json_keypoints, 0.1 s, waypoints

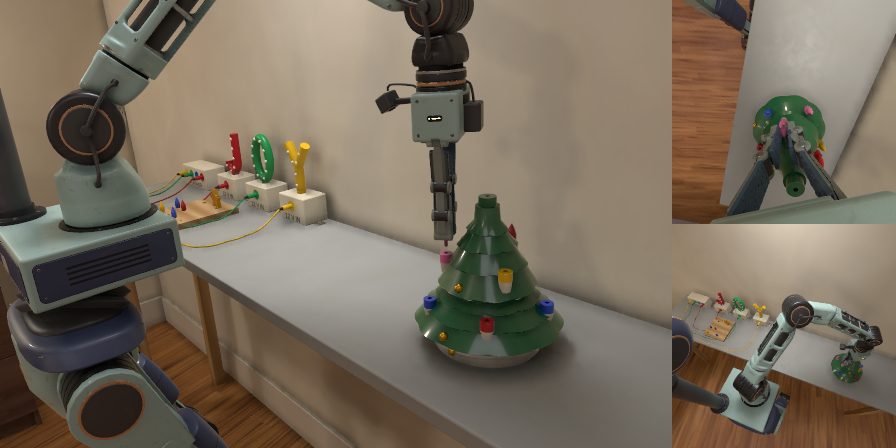R 358 -413 177, 0 -1 -100, 86 51 0, 12. Base. Camera -198 -901 438, 57 76 -32, 78 -62 -8
{"arm": {"points": [357.6, -412.7, 297.1, 343.9, -421.5, 177.1, 371.8, -405.1, 177.1]}, "base": [0.0, 0.0, 0.000]}

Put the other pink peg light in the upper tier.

{"arm": {"points": [357.5, -412.4, 286.9, 345.8, -420.2, 166.9, 370.4, -405.5, 167.0]}, "base": [0.3, -0.1, 0.000]}
